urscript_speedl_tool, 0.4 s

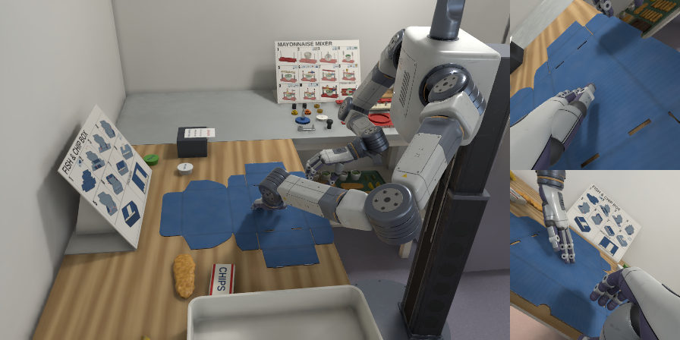R 217 752 1187, -40 91 -5, -91 -41 -10, 48, tips 15 15 124, 21 78 125, 4 78 125, -12 79 122, -27 81 109. L 64 798 998, 1 99 -11, 12 -11 -99, 31, tips 55 -104 75, 27 -143 98, 2 -157 98, -18 -145 97, -39 -122 87. Base. Camera 797, 1 51 86, 100 -1 0

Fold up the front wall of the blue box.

speedl(in_tool([0.000, 0.000, 0.000, 0.00, 0.00, 0.00]), a=5) # right
rq_move(128) # right
set_thumb([0.000, 0.000, 0.000]) # right
set_index([0.000, 0.000, 0.000]) # right
set_middle([0.000, 0.000, 0.000]) # right
set_ring([0.000, 0.000, 0.000]) # right
set_little([0.000, 0.000, 0.000]) # right
speedl(in_tool([0.031, 0.000, -0.001, 0.00, 0.00, 0.00]), a=5) # left
rq_move(181) # left
set_thumb([0.000, 0.000, 0.000]) # left
set_index([-0.001, 0.003, 0.006]) # left
set_middle([0.003, 0.002, 0.003]) # left
set_ring([0.000, 0.000, 0.000]) # left
set_little([0.000, 0.000, 0.000]) # left
set_base([0.000, 0.000, 0.000])
